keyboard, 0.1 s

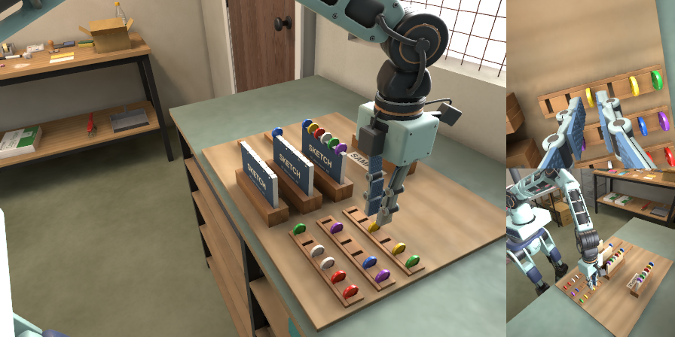R 189 388 424, 1 100 0, 41 -1 -91, 17. Base. Camera 457, -4 56 83, 100 7 0

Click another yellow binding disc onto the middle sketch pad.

> f10
